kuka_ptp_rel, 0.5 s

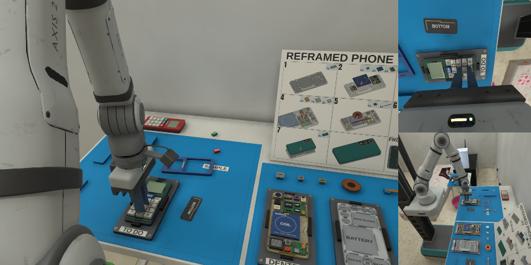R joints -19 33 136 0 12 106, 400 115 40, -1 0 -100, -100 -3 1, 11. Torso joints 537. Camera 0 -168 518, 80 27 -54, 29 -96 -6

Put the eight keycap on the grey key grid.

PTP_REL {A1 -0.01, A2 0.44, A3 -0.08, A4 0.04, A5 -0.37, A6 -0.02}
GRIP(25.5)
